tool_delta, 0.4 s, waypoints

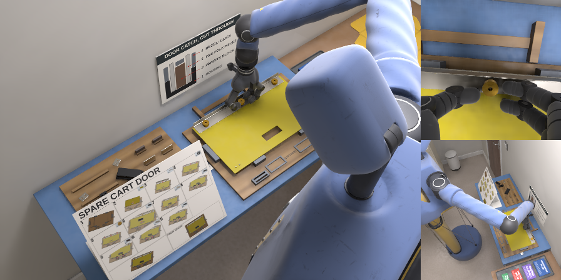R 132 1370 1152, 1 100 0, 78 -1 63, 31, tips 0 -28 159, 15 26 160, -15 25 160. Base. Camera 1402, 0 81 58, 100 -1 0

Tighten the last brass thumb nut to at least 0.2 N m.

R500500500500500500490t500505500i500495500m500496500 B500500500
